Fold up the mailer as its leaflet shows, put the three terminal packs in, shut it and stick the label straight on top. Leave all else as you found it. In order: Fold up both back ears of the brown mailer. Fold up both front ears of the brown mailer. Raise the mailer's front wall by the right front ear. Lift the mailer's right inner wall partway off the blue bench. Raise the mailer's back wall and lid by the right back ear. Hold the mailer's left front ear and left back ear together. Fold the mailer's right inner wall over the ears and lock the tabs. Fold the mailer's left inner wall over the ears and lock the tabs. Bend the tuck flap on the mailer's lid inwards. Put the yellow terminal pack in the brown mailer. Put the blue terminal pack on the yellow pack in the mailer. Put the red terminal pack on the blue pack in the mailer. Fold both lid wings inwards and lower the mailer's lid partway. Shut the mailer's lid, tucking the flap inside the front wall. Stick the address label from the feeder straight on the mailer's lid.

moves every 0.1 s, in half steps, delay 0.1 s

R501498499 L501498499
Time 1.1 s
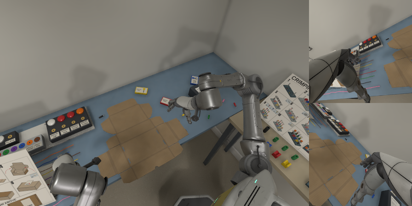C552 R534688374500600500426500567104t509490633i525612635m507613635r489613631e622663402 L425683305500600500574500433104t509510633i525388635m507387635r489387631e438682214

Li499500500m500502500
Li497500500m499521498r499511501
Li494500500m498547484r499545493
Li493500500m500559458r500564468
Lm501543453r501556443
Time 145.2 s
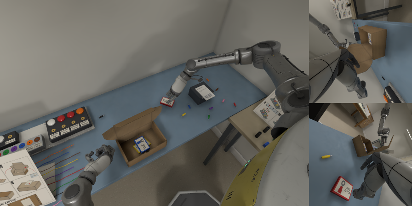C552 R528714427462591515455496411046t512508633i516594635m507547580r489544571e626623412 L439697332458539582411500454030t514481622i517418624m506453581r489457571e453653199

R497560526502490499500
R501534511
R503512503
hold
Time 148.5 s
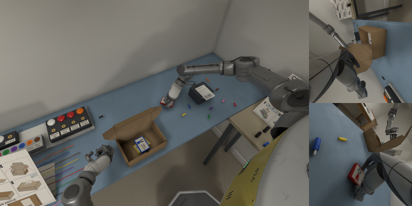C552 R526734432462591513461497408032t514517627i516583626m507547575r489544568e612641408 L439696332458539582411500454030t514481622i517418624m506453581r489457571e453652199

R503464497t500508498i501492498m500500497r500500497e507476510
R504442493500502500500t500508499m500500497r500501497e523460513
R504420485500506500500t500508499m500500497r500501497
R509408469500510500500t500508499m500500497r500501497
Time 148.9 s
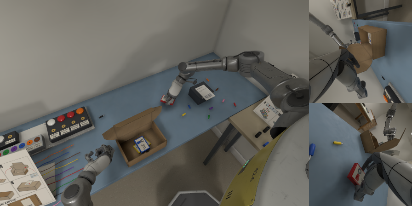C552 R526726431462591514460497408032t514517626i517583625m507547572r489544564e615635410 L439697332458539582411500454030t514481622i517418624m506453581r489457571e453653199

R516416449500514500500t500509498m500501497
R525438424500518500500t500509498r500501498e561432505
R530462407499518502500t500509499e554438501
R534480400499516502500t500508499m500501499r499502499
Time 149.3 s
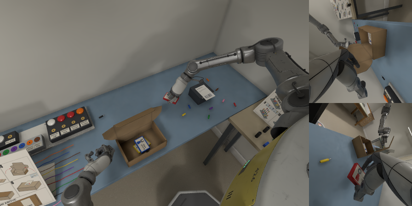C552 R530711419464591519450498413032t514517625i517583625m507548568r489545561e628620413 L439696332458539582411500454030t514481622i517418624m506453581r489457571e453653199

R536492402498514501500t500508499
R534494410498514501500t500509499
R531496413498512499500t500509499e544512485
R524494407498512501500t500509499e567562469
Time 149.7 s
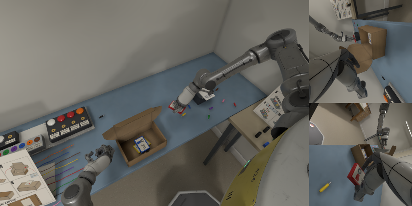C552 R537709400466591522441498419033t514517625i517583625m507549568r488547560e636610412 L439696332458539582411500454030t514481622i517418624m506453581r489457571e453653199

R522496400499516502500t500508499
R498496402501518502500t500508499
R467500410502520501500t500509499
R434502423500520500500t500509499
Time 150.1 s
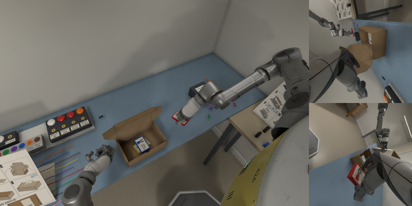C552 R539708383468592525434497425033t514517625i517583625m507549568r488547560e649627404 L439696332458539582411500454030t514481622i517418624m506453581r489457571e453653199

R413504440499520502500t500509499
R405504446501518502500t500509499
R406506449502516501500t500509499
R406504449502516501500t500509499
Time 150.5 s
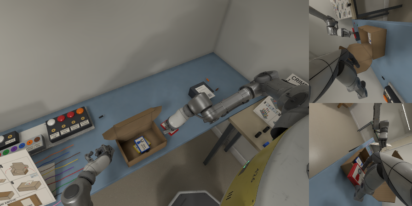C552 R523709369472592529424497435033t514517625i517583625m507549568r488547560e638653397 L439697333458539582411500454030t514481622i517418624m506453581r489457571e453653200

R407504447502516501500t500509499
R410504450500516500500t500509499
R417504454499514502500t500509499i500493499
R443502467501510502500t500509499
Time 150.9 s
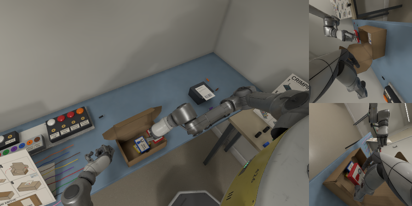C552 R501710358476592532416497446033t514517625i517583625m507549568r488547560e617670389 L439697332458539582411500454030t514481622i517418624m506453581r489457571e453653199

R469500483t500509499i501493499
R491500495t500508499
R502500499500500500500t500508499
Rt500508499
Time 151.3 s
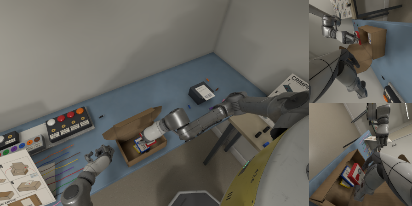C552 R495711354477591534414497448033t514517625i516583626m507549568r488547560e607675384 L439697332458539582411500454030t514481622i517418624m506453581r489457571e453653199

Rt500508499
Rt500508499
Rt500508499
Rt500508499
R503500503t500508499
Rt500508499 L504498501
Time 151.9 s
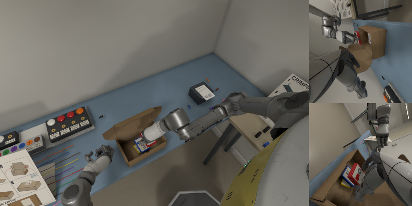C552 R495711354477591533414497448033t514517625i517583626m507549568r488547560e607675384 L439697332458539582411500454030t514481622i517418624m506453581r489457571e453653199

Rt500508499
Rt500508499
Rt500508499
R492506498t500508499
R462528496
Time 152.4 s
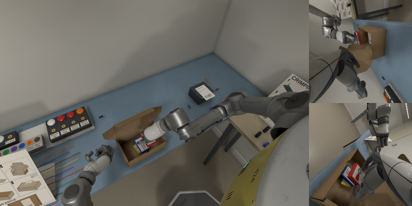C552 R495711354477591533414497448033t514517625i517583626m507549568r488547560e607675384 L439697332458539582411500454030t514481622i517418624m506453581r489457571e453653200

R448548494
R464560496
R488556499 L502498499
R502542499
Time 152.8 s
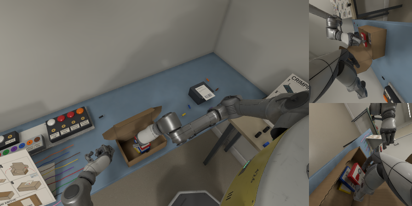C552 R487720354478591534414498448033t514517625i517583626m507549568r488547560e601678380 L438697332458539582411500454030t514481622i517418624m506453581r489457571e453653200

R506524500t500505499i500495499
Rt500501500i500499500
Rt500500501i500500501
Rt500499501i500501501
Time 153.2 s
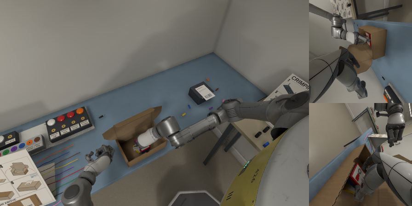C552 R487726354477591534414497448033t514517625i516583626m507549568r488547560e602680377 L439696332458539582411500454030t514481622i517418624m506453581r489457571e453653199

Ri500501502
Rt500499502i500501502
Rt499496505i501504505
Ri500505505m500499505r500498504
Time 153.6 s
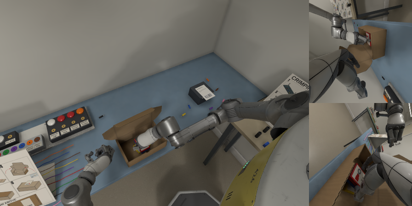C552 R487726354477591534414497448036t514515626i516586628m507549568r488547560e602680377 L439697332458539582411500454030t514481622i517418624m506453581r489457571e453653199

Rm500499506r500499505
Rt500499500i500502501m500500506r500499506
Rt500498500i500501500m500500507r501499506
Rm500500506r501499505
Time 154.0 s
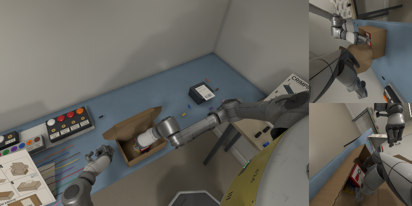C552 R487726354477591534414497448041t512512631i516591633m507548573r488546565e602680377 L439697332458539582411500454030t514481622i517418624m506453581r489457571e453653199

Rm500499505r501498504
hold
R502496501
Rm500500501r500500501
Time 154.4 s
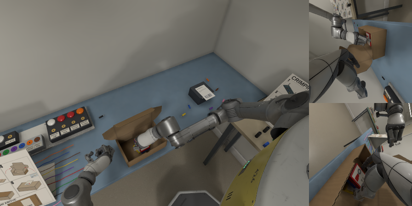C552 R487726354477591534414497448043t512510631i517591633m507547579r490544571e602680377 L439697332458539582411500454030t514481622i517418624m506453581r489457571e453653199

R504496501
R504496499
R502490499
R502474499
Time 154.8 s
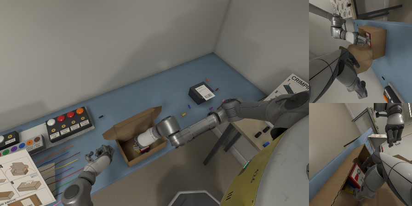C552 R487726354477591534414497448043t512510631i517591633m507547580r490544571e602680377 L439697332458539582411500454030t514481622i517418624m506453581r489457571e453653199

R508456500
R517438499
R527428499
R536432504
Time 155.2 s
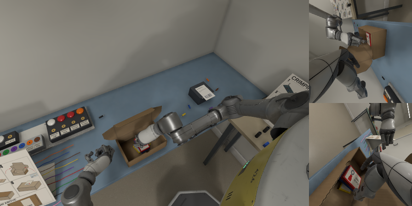C552 R489716353477591534414497448043t512510631i517591633m507547580r490544571e602677380 L439697332458539582411500454030t514481622i517418624m506453581r489457571e453653199

R537446508
R527466508
R513484504
hold
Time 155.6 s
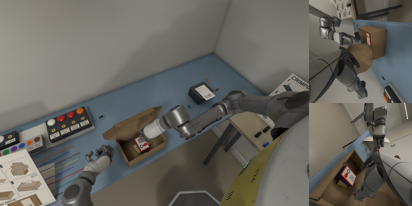C552 R494706355477591533414497448043t512510631i517591633m507547580r490544571e606673385 L439696332458539582411500454030t514481622i517418624m506453581r489457571e453653199

hold
R502498499
hold
B500502497
B497511485
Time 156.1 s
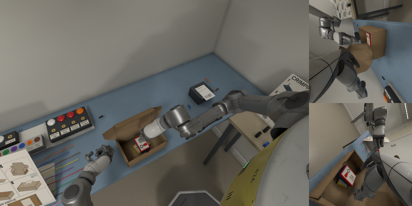C552 R495706355477591534414497448043t512510631i517591633m507547580r490544571e606673386 L439697332458539582411500454030t514481622i517418624m506453581r489457571e453653199

B494526468
B491540451
B490549441
B489552437
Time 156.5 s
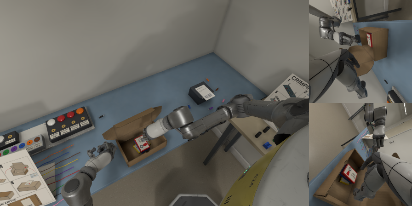C552 R499706355480591535410497456043t512510631i517591633m507547580r490544571e612673375 L441696337465539585408500462030t514481622i517418624m506453581r489457571e444653202

B490549441
B491540450
B494527465
hold
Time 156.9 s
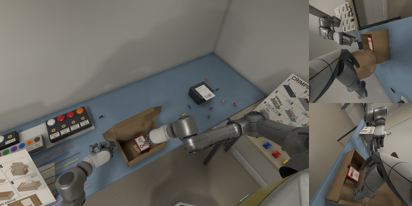C552 R503706349486591538404498471043t512510631i517591633m507547580r490544571e619673351 L443697341480539590402501478030t514481622i517418624m506453581r489457571e425653210

hold
hold
hold
L498498494500498500500
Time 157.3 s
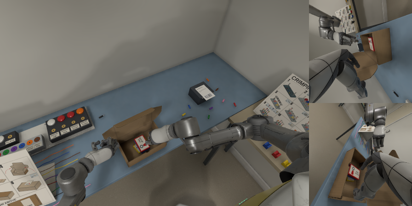C552 R505706350487591538403497474043t512510631i517591633m507547580r490544571e621673348 L445696344482539590402500481030t514481622i517418624m506453581r489457571e422653212

hold
hold
hold
hold
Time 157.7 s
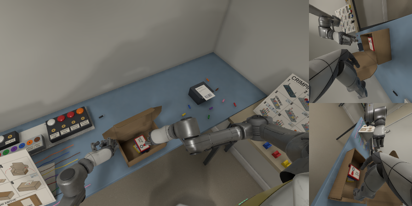C552 R504706349487591539403498474043t512510631i517591633m507547580r490544571e620673348 L444697343481539590402500480030t514481622i517418624m506453581r489457571e422652211

R532490530514488510500t501502498i500499498 L496498512
R560484560528474518500t501505495i499495495 L488496522
R577480573536468522500 L486496528500502500500
R575482575536468522500t501504495i500495495 L488496526
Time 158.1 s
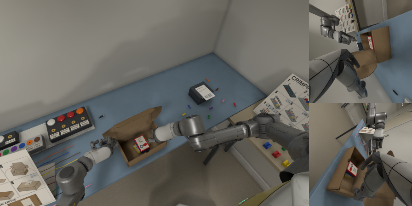C552 R510704355478586546406495465040t513512629i516589631m507547580r490544571e630669349 L443697345482539590402500480030t514481622i517418624m506453581r489457571e422653214

R561484578536468522500t501504496i500496495 L492498514
R541484580536466522500t501504496 L496498504
R513486582536466522500t500501501i501499500
R489488582536468522500t500504501i501496500m500500498r500500498
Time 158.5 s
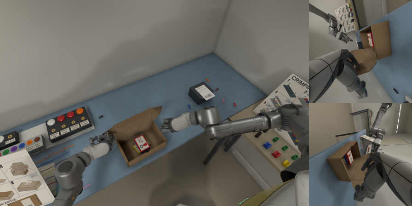C552 R521700372454567558418493443031t514517623i516583624m507547580r490544571e649655352 L441696349482539590402500481030t514481622i517418624m506453581r489457571e421652217

R471490580534470522500t500499500i500500499m499500500r499500500
R464492572530474520500t500500501i500499499m499500500
R472494548520482514500t500504498i500497498m500500499r500500499
R486496522510490506500t500501498i500501500m501500500r500500501
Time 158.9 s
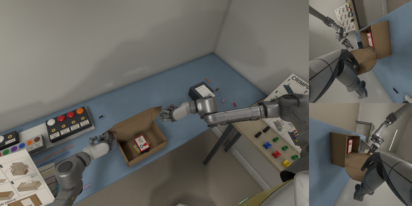C552 R515697389432544559434498425030t514518624i517582623m506547580r489544571e646648359 L441696349482539590402500481030t514481622i517418624m506453581r489457571e421652217

R496496504
Rt500498499m500500501r500500501
hold
hold
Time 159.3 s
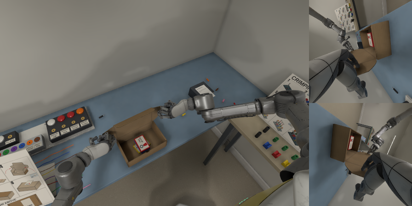C552 R513696392428540558437500422029t515520622i517582623m507547580r489543572e643646361 L441696349482539590402500481030t514481622i517418624m506453581r489457571e421652217

hold
hold
R500498496
R500498494
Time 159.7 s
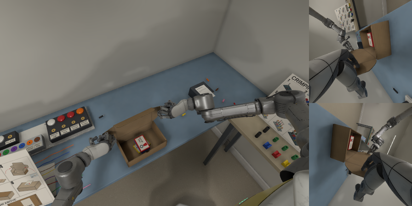C552 R513697392429540558437500422030t514519622i517583623m507547580r489544571e643647361 L441696349482539590402500481030t514481622i517418624m506453581r489457571e421652217

hold
R500498498
hold
hold
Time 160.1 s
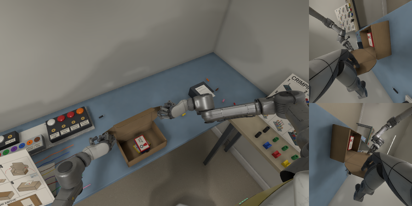C552 R513697392429540558437500422030t514519622i517583623m507547580r489544571e643647361 L441696349482539590402500481030t514481622i517418624m506453581r489457571e421652217

R494498498508492510500 L502500504510510502500
R484498498514484520500 L506500512522518504500
R474500494514482520500 L516502518524516504500
R466500488512486516500 L526500522518512504500
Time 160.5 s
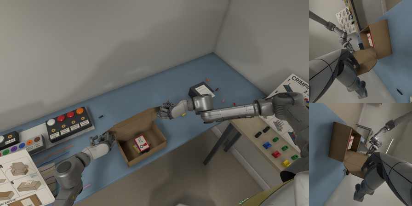C552 R511696392423532555442500419030t514519622i517583623m507547580r489544571e642649360 L442696350488533594401500487030t514481622i517418624m506453581r489457571e424656218

R462500480 L536500524510508502500
R462498476t500502500i500498500 L540498522504502500500t500498500i500501500
R476496480500508500500 L528498510500492500500t500497500i500502500m500500499
R494496488500516500500t500509499i501491498m500500498r500500498 L512496500500482500500t501490499i501509498m501500497r500500498
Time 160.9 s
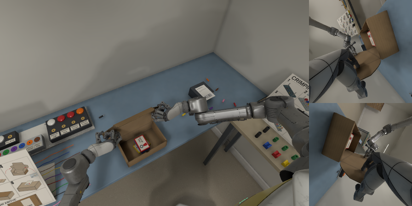C552 R502696388418524552447500415030t514519622i517583623m507547580r489544571e636654359 L448696356493524597400500493030t515481622i517418624m506453581r489457571e428663222

R502500492500522500500t501517497i502483495m500500496r500500497 L504496496500478500500t500500501i500501500m501500500r500500501
R504498494500522502500t502522494i504479492r500500497 L504498496500478500500t500494499i501507498m500500498r500500499
R504498494500520502500t501518495i503485495m500500497r500500497 L506500494500480500500t501488497i502512496m500500497r500500497
R504500494500520500500t501518495i502487496m500500497r500500497 L504500492502480500500t502477494i504520493r500500497
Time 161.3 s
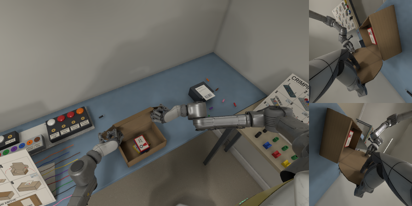C552 R502696387425524562436500423011t517530620i519567619m507547576r489544569e637664351 L449696356480525595402500479025t515479622i517422623m507453579r489457571e431666219

R504500494500520500500t500512498i500495501m500500497r500500497 L504498492502480500500t501479495m500500497r500500497
R506500492500522500500t500511498i500497502m500500497r500500497 L506500492500480500500t502479495i502513496m500500497r500500497
R506500490502522500500t501514496i501494499m500500497r500501497 L510500492500480500500t501481495i501510498m500500497
R508502490500520500500t500510497i501495499m500500497r500501497 L510500490500480500500t501482495i501510498m500500497r500499497
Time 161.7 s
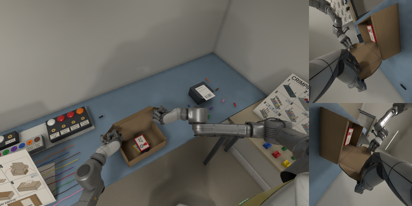C552 R503696387433524570428500431003t517535620i520562618m507547573r489544566e637674341 L449696354468524592405500467005t517467620i521439617m507453575r489457567e435670215

R508502488500520502500t500509498i500494500m500500497r500501497 L508502490500480502500t501485496i501510498m500500497r500499497
R508502488500522500500t500508498i501492499m500501497r500501498 L508502488500480502500t501486495i502513495m500500497r500499497
R506502482500526500500t501515494i502485494 L512502486500476500500t500485494i502514494m500500497r500499497
R506502478500528500500t501517492i503484492r500502499 L516500486500472500500t501485494m500500497
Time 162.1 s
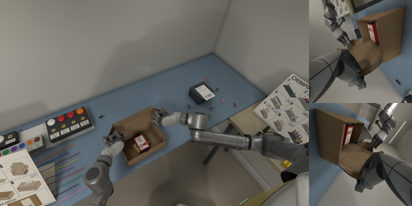C552 R505696385445524580418500443001t518538622i519563621m507547569r489545562e634684329 L450696352455524586411499454000t518462621i519438620m507452571r489456563e439674213

R504500472502522500500t501518491i503484491 L524500486502478500500t500485493i503515492m500499498r500499498
R498500470t502519492i504481491e470532436 L530498488t501482493i504518492r500498499
R494502474500500500500t501518492e484514472 L528500494500500500500t501482493m500499499
R490502480500494502500t501517493e498498502 L524502500500506500500t501482493i503515493
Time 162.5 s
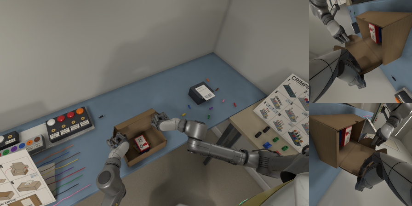C552 R506696381456524587411500455000t518541621i522560620m507548568r489547561e627693313 L454696349444524579418500442000t518461621i520440620m507452568r489454561e447680211

R488500484500490502500t501518492i503485493e506492520 L522502504500510500500t500482492i503516491
R490504480500488500500t502520492 L524504502500512500500t500481492i503516491
R500512474500492500500t502521491i502490494 L524512488t501480491i503513492
R510522466t502522491 L524522476502504500500t501478491i501509494
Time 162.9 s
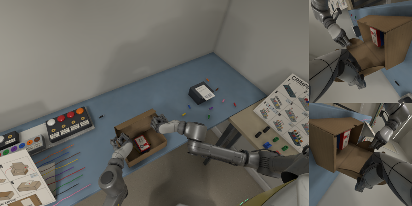C552 R503697376451523584414500450000t518538622i521553619m507549568r489547561e628692315 L459697349448524582415499447000t518462622i521448619m507450568r489453560e446679211

R516530462500498502500t502523490i502493495m500499500 L524530468t502477490
R514534466t502524489 L522534470502502500500t502476490i502509494
R514538474502500502500t502523489 L518538474t501477490
R516542478502500502500t502521490i502490494 L514542476502500500500t501479490
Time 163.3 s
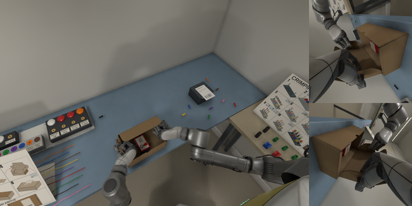C552 R506702370450522584414500449000t518540622i520554619m507549568r489547561e631694307 L463702343449522583414499448000t518461622i522447619m507451567r489453560e453684205

R514542480t502520490 L510540480t501479490
R510536484500498502500t502519491i503488493 L510536484502500500500t501480491i503512492
R506526490t502521490i503486491 L508526490t501480491
R502514494500500500500t502521490 L506514494t501480491i503513491
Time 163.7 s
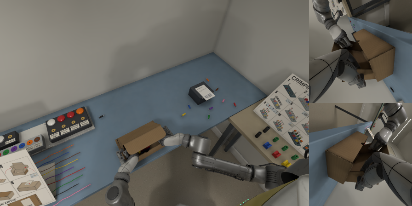C552 R509709366450521584414500449000t518541622i521555620m507549568r489547561e633695299 L465709340449521584414499448000t518460622i520446620m507451567r489453560e465689200

R500506496t502521490 L504506498500500500500t501481491
R500502498500500500500t502521490i503485491 Lt501481491
R500502498t502521490 Lt501481491
Rt502521490 Lt500481491
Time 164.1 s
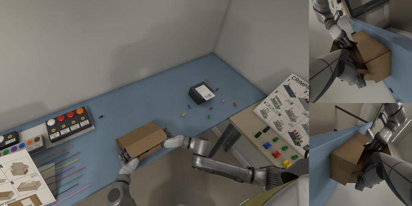C552 R509711365450520584414500449000t518541622i520555620m507549568r489547561e632696297 L465711339449520584414500448000t518459622i520445620m507451567r489453560e468691199

Rt502521490 Lt500485493i502510493
Rt502521490 L502500498t500495498i501504498
Rt502521490 Lt500501500i499500500
Rt502521490 L504500496i500499500
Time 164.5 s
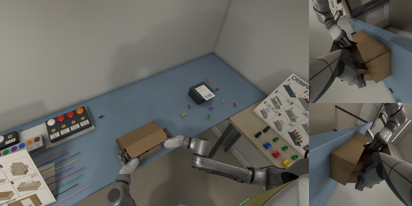C552 R509711365450520584414500449000t518541622i520555621m507549568r489547561e632696297 L465711339449521584414500448000t518460622i521445620m507451567r489453560e468691199

Rt502521490 L506500494t500501500i500499500
Rt502521490 L512500480i500499500
Rt502521490 L520498466t500502499i499497500
Rt502521490 L524496458t499506499i498491501m500501503r500501503
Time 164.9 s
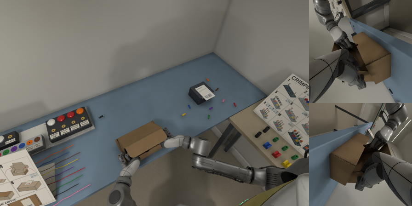C552 R509711365449520584414500448000t518541622i520555621m507549568r489547561e632696297 L467712336449521584414500448000t518462623i520444621m507451567r489453560e469690197

Rt502521490 L522496456t498511499i498487502m500501506r500503507
Rt501521490i503485490 L508492446498496492500t499508500i498487502m500503506r500503507
Rt501521490 L492486440496490480500i499492502m500501508r500502507
Rt501521490 L466476448494482464500i499496501m500500507
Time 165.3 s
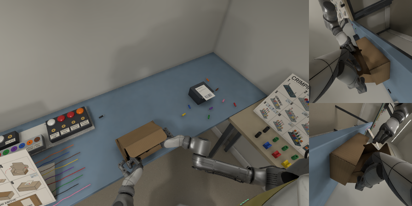C552 R509711365449520584414500448000t518542622i520555621m507549568r489547561e632696297 L470711327449523583415501447012t516471622i518432622m507453573r489456566e472689188

Rt501521490 L448466466492476454500r500500503
Rt501521490 L446452482490474450500i500499500
Rt501521490 L456440494490474450500m500500501r500500501
Rt501521490 L472426504490474450500
